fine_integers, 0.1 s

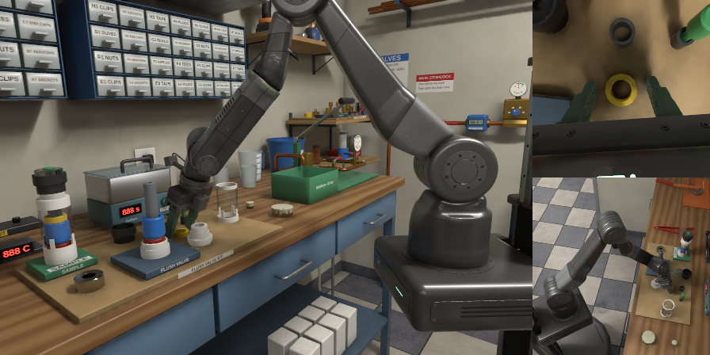R 634 -172 31, 36 -20 -91, -48 -88 0, 62. Base. Camera 409 684 321, 1 -98 -19, -100 0 -3
63447,-17160,3101,28784,-7347,6170,6173,0,0,0

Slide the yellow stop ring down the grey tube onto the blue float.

63460,-17175,3128,28854,-7393,6197,3573,-4,0,-1
